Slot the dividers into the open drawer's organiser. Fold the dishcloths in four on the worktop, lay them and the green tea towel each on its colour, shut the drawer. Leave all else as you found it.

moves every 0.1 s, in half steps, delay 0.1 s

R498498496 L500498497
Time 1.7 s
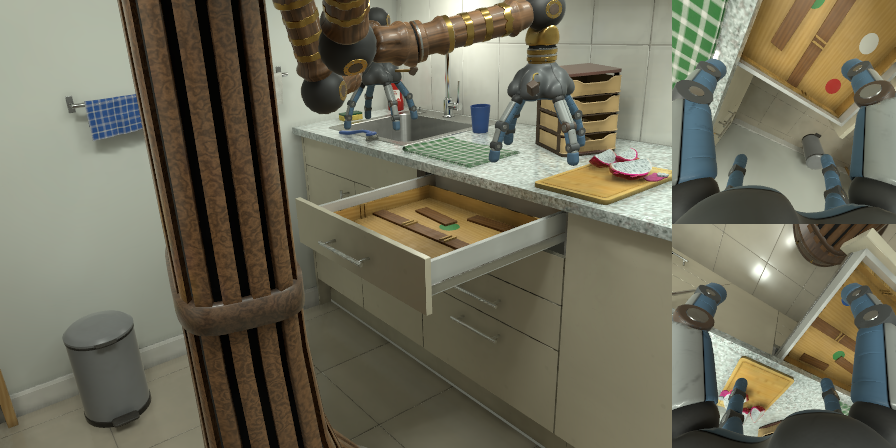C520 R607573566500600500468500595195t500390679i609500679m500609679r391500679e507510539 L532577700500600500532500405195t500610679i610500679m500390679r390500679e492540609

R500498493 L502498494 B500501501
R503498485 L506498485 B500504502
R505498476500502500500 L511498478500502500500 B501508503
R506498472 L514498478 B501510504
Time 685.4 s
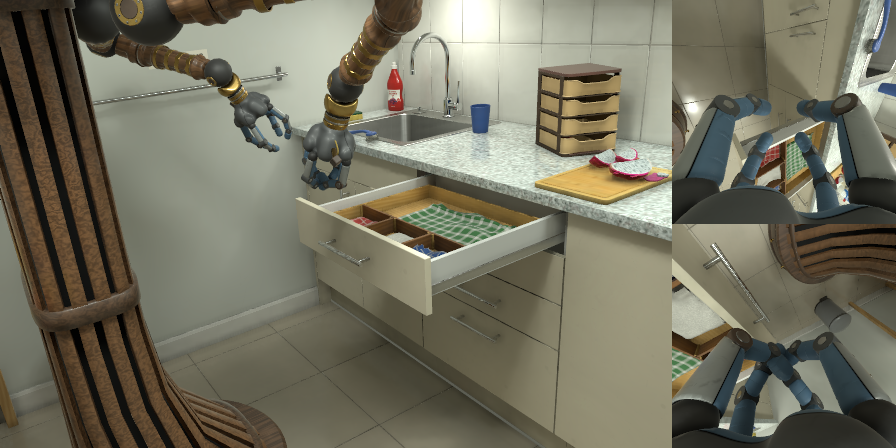C520 R484599606469592524428461558000t500501634i498502653m486501653r503488656e532477505 L449590718549582530511459591057t500539679i538500679m500461679r462500679e321502732

Rt500487523m510513374r484508369
Rt500488523m510514373r484507369
R496500495501502498500m510515373r484508369
R496504492501506496500t500488522m509516372r484507369
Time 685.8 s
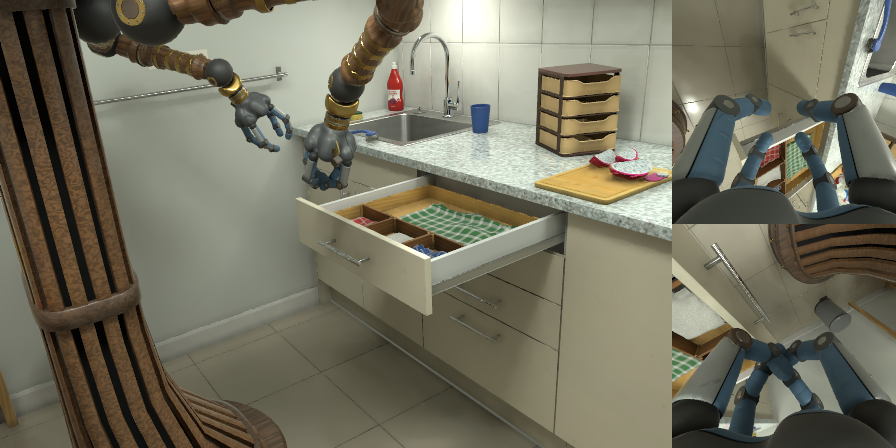C520 R484599606470592524428461558000t500501634i498502653m486501653r503488656e532477505 L449590718549582530511460591057t500539679i538500679m500461679r462500679e321503732

R495506489501508496500t500487523m510515373r485508369
R493510485502512494500m509516372r485507369
R492514484503514492500t500487523m509514374r485508369e499508492
R492516484504516491500t500487523m510514373r485507369e499516484
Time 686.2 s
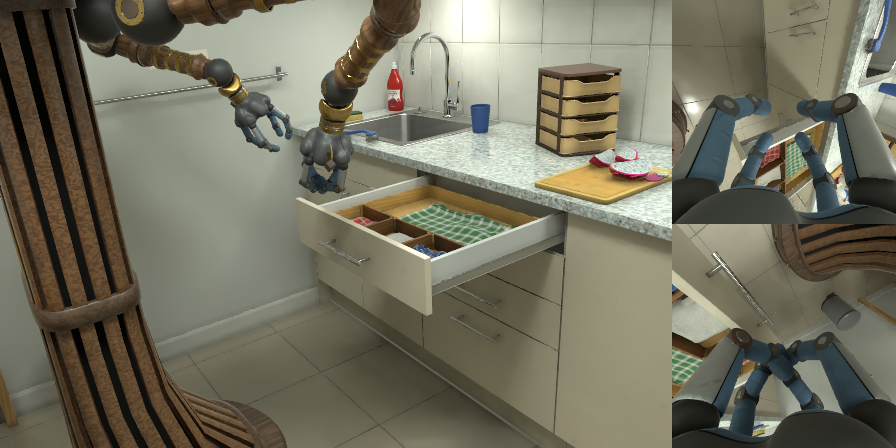C520 R484601604475593527431463563000t500502634i498502653m486501652r503488655e532477504 L449590718549582530511460591057t500539679i538500679m500461679r462500679e321503732

R491520481503518490500m508514374r485508370
R493524482503518490500m509512372r484507370
R495526484504520491500m509512374r484508370
R495528484504520491500i517496376m508516373r484507370
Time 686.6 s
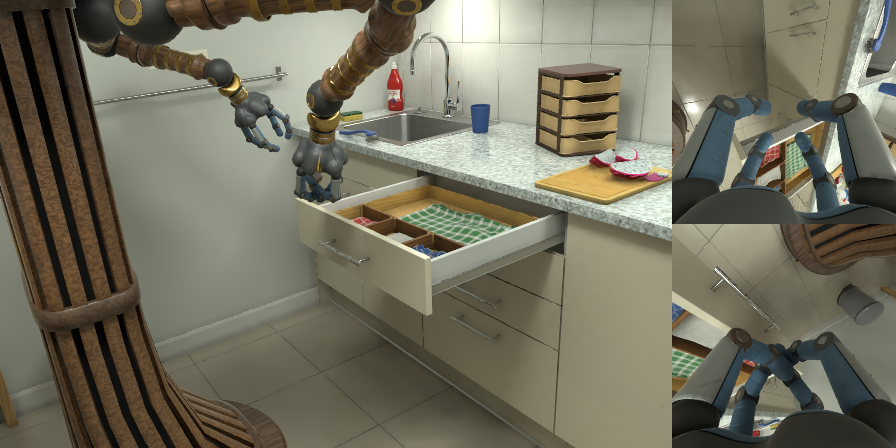C520 R483606601486594532438466571000t500502634i499502653m486501652r503488654e531484499 L449590718549582530511460591057t500539679i538500679m500461679r462500679e321502732

R496530485504518488500t500487524i517495376r484508370
R496532485504518488500t500488523i517495376m509514374
R497534488504520488500i517494376m508514373r485506370
R497534488503520490500t500487524i516494376m510509372
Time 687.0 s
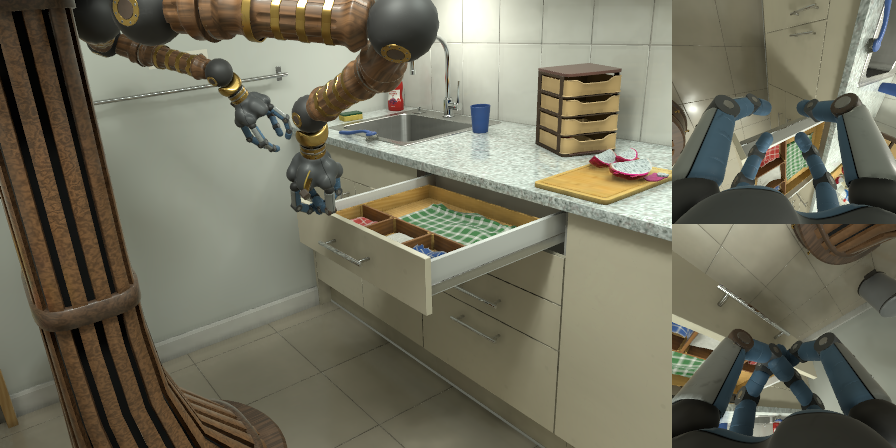C520 R483614598499593536447469579000t500502633i498504653m486503652r503489655e526506488 L449590718549582530512460591057t500539679i538500679m500461679r462500679e321502732

R498536489503518490500i516493376m508511374
R500538490503518490500t500488523i516494376m509509372
R500538490503520490500t500488524i516493376m508511374
R500538490505520489500i516494376m509509372
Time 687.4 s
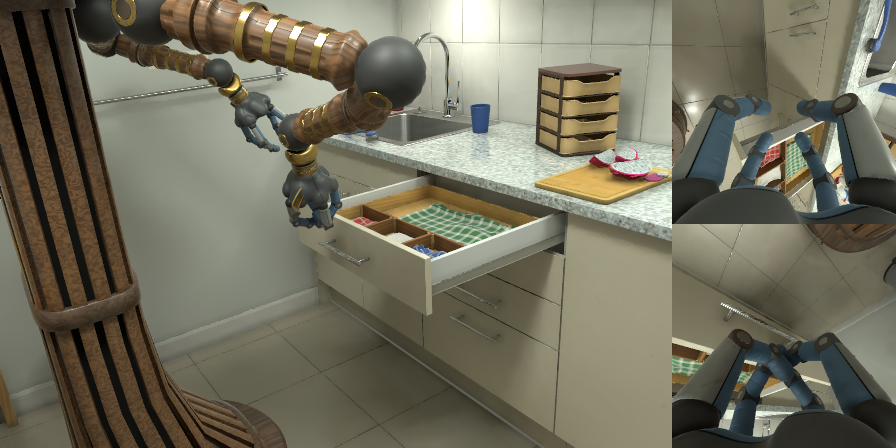C520 R483622596511592537457471586000t500502633i498504653m486503652r503489655e519522482 L449590718549582530512460591057t500539679i538500679m500461679r462500679e321502732

R502542491507518490500i516493376m510512374
R504546491508518493500t500487523i516494376m508512372
R504550491509520494500t500487524i516493376m509512374
R503554492509520494500t500487523i516494376m508513372e454562479
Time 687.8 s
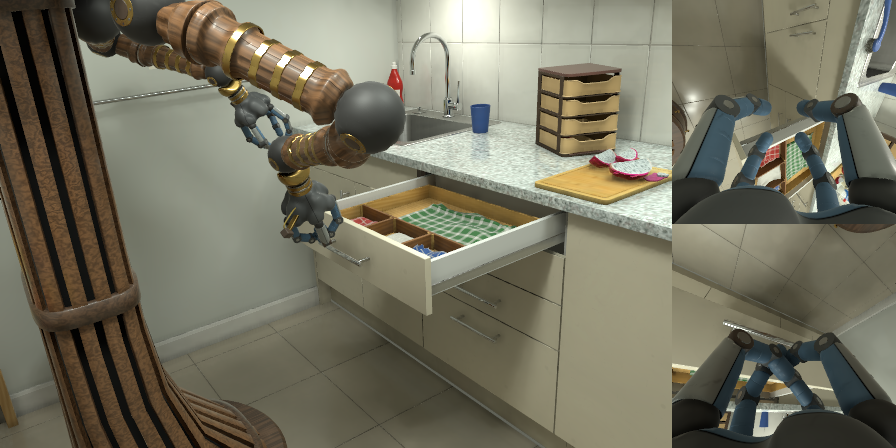C520 R484631595521590539466469589000t500503634i499504653m486503652r503489655e512533478 L449590718549582530511460591057t500539679i538500679m500461679r462500679e321502732

R505556494509518494500i516493376m509513374
R506554495508518496500t500487524i516494376m508513373
R505552496506516495500i516493376m509509372
R505544496506514495500i516494376m508511374
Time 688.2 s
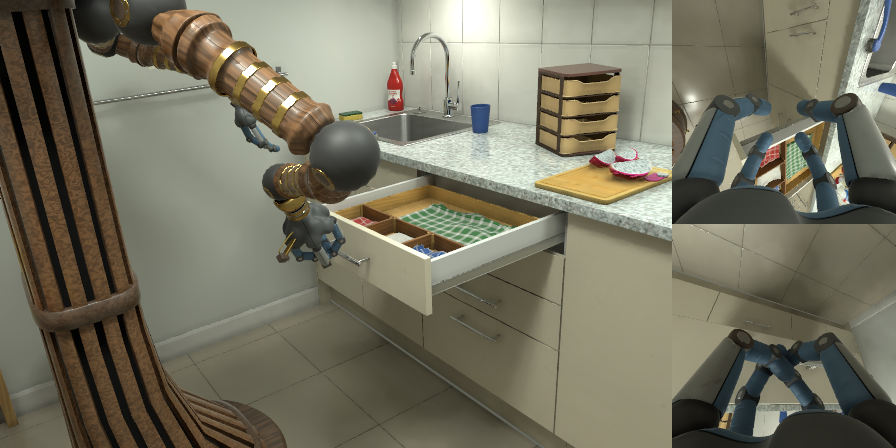C520 R486645594531586541479464591000t500503634i499504653m486503652r503489654e499549473 L449590718549582530511460591057t500539679i538500679m500461679r462500679e321503732

R504536498505512496500i516493376m509509373
R504524498504508498500i516494376m508511375
R502514497i516493376m509511373
R500506497i516493376m509512374
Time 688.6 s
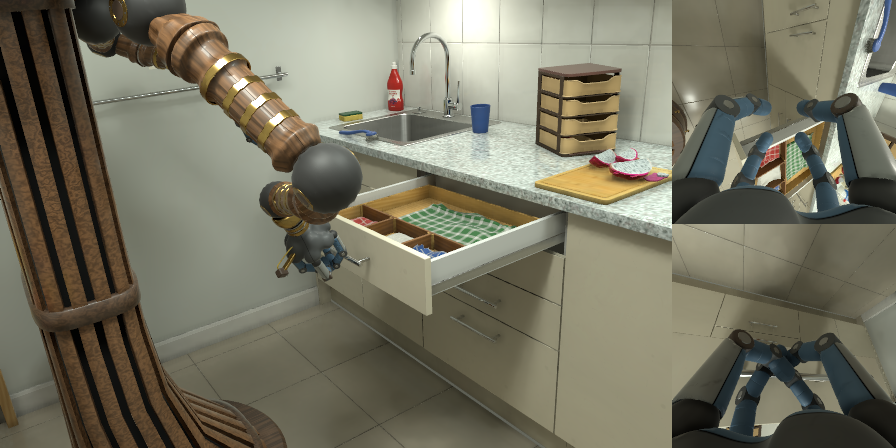C520 R487650594535584542484462591000t500503633i499505653m486504652r503490655e494554472 L449590718549582530511460591057t500539679i538500679m500461679r462500679e321503732

Rt500487523i520492375m508511372
Rt500487524i518492374m509511374
Rt500487523i520493375m508512372
Ri519492375m509511374
Rt500487524i519493374m508510374
Rt500487523i517493377m509508372
R500500500t500487524i520492375m508510374
Ri516492376m509508373
Ri520493374m509511374
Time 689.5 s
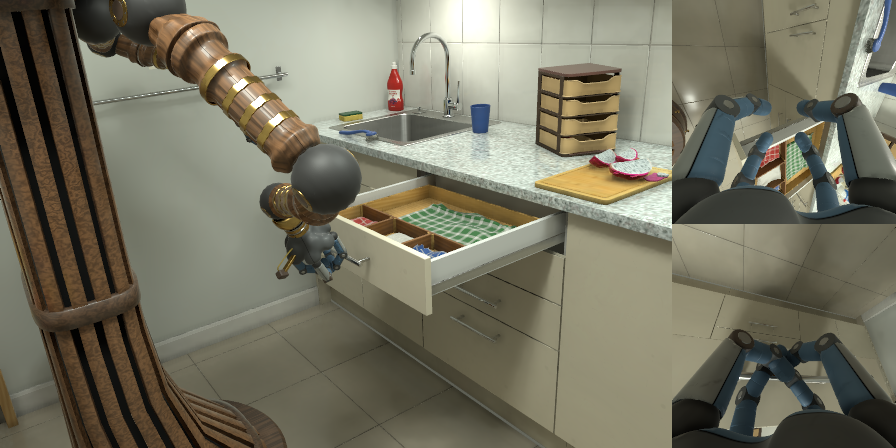C520 R487651594535584542484462591000t500503633i499505653m486504652r503490654e494554472 L449590718549582530511460591057t500539679i538500679m500461679r462500679e321503732

R498498499i520493375m508511372
Ri516493375m509511374
Ri519492375m508512373
R503500500t500486525i514493376m508507373
R504500501i519492375m508510375
R508500503500502500500m509508373
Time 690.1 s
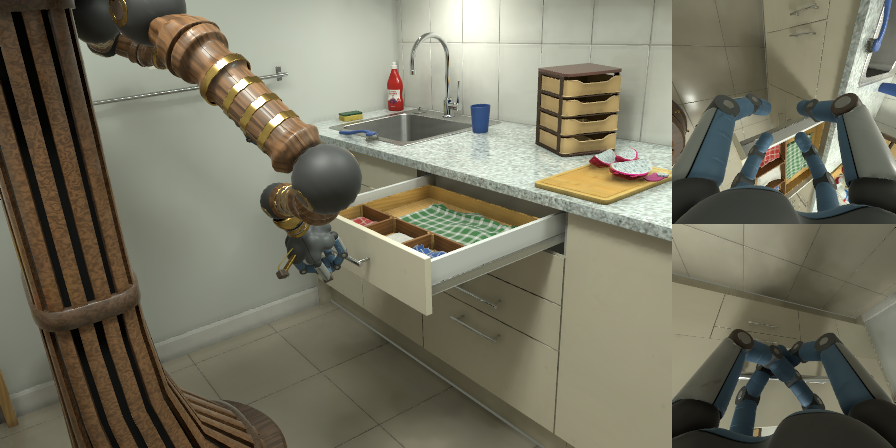C520 R488651594535584542484461591000t500504634i499505652m487504652r503490654e494555472 L449590718549582530511459591057t500539679i538500679m500461679r462500679e321503732

R508500503i516492374m508510375
R508500503m509508373
R509500504t500487525i517491376m508509374
R509500504t500487524i516492376m508511373
